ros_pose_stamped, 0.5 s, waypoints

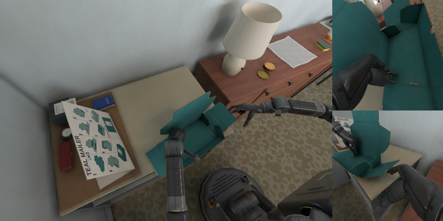R 458 -45 855, -11 59 -80, 88 43 19, 96, tips 15 -12 123, 24 103 125, 6 106 125, -10 40 66, -21 39 60. L 501 324 845, 11 7 -99, -60 80 -1, 0, tips 15 -40 124, 17 -51 125, 6 -45 63, -10 -43 56, -22 -42 51. Base. Camera 309 523 1629, 43 -25 -87, -46 -89 4
right_pose: {position: {x: 0.4580, y: -0.0455, z: 0.8554}, orientation: {x: -0.479, y: -0.820, z: -0.237, w: 0.207}}
right_gripper: {position: 0.0960}
right_thumb: {thumb_x: 0.0151, thumb_y: -0.0122, thumb_z: 0.1230}
right_index: {index_x: 0.0238, index_y: 0.1032, index_z: 0.1251}
right_middle: {middle_x: 0.0064, middle_y: 0.1064, middle_z: 0.1252}
right_ring: {ring_x: -0.0100, ring_y: 0.0400, ring_z: 0.0659}
right_little: {little_x: -0.0210, little_y: 0.0395, little_z: 0.0596}
left_pose: {position: {x: 0.5009, y: 0.3243, z: 0.8445}, orientation: {x: -0.314, y: 0.947, z: 0.014, w: 0.063}}
left_gripper: {position: 0.0000}
left_thumb: {thumb_x: 0.0149, thumb_y: -0.0401, thumb_z: 0.1238}
left_index: {index_x: 0.0169, index_y: -0.0508, index_z: 0.1249}
left_middle: {middle_x: 0.0063, middle_y: -0.0453, middle_z: 0.0629}
left_ring: {ring_x: -0.0099, ring_y: -0.0430, ring_z: 0.0560}
left_little: {little_x: -0.0219, little_y: -0.0415, little_z: 0.0508}
base: {forward: 0.0000, left: 0.0000, turn_left: 0.000}

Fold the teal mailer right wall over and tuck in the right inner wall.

right_pose: {position: {x: 0.4455, y: 0.0445, z: 0.8820}, orientation: {x: -0.575, y: -0.732, z: -0.329, w: 0.161}}
right_thumb: {thumb_x: 0.0151, thumb_y: -0.0121, thumb_z: 0.1230}
right_index: {index_x: 0.0232, index_y: 0.1060, index_z: 0.1239}
right_middle: {middle_x: 0.0058, middle_y: 0.1066, middle_z: 0.1252}
right_ring: {ring_x: -0.0101, ring_y: 0.0400, ring_z: 0.0658}
right_little: {little_x: -0.0207, little_y: 0.0391, little_z: 0.0595}
left_pose: {position: {x: 0.4994, y: 0.3260, z: 0.8364}, orientation: {x: -0.312, y: 0.948, z: 0.018, w: 0.056}}
left_thumb: {thumb_x: 0.0225, thumb_y: -0.0783, thumb_z: 0.1017}
left_index: {index_x: 0.0249, index_y: -0.0149, index_z: 0.1000}
left_middle: {middle_x: 0.0063, middle_y: -0.0449, middle_z: 0.0632}
left_ring: {ring_x: -0.0100, ring_y: -0.0432, ring_z: 0.0560}
left_little: {little_x: -0.0214, little_y: -0.0410, little_z: 0.0511}
base: {forward: -0.0001, left: 0.0001, turn_left: 0.000}
